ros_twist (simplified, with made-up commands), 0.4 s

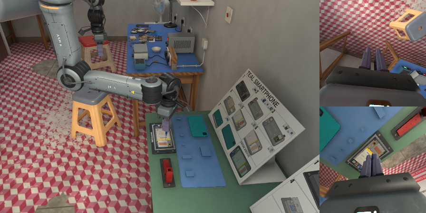R 230 -531 93, 0 0 -100, -99 -16 0, 7. L 455 70 191, -1 0 -100, 62 79 -1, 15. Base. Camera -405 -906 721, 68 44 -58, 56 -83 3

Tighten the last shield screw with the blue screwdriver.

right_twist: {linear: {x: 0.011, y: 0.001, z: -0.005}, angular: {x: 0.00, y: -0.01, z: 1.82}}
right_gripper: {position: 0.000}
left_twist: {linear: {x: 0.000, y: 0.000, z: 0.000}, angular: {x: 0.00, y: 0.00, z: 0.00}}
left_gripper: {position: 0.015}
cmd_vel: {linear: {x: 0.000, y: 0.000}, angular: {z: 0.000}}
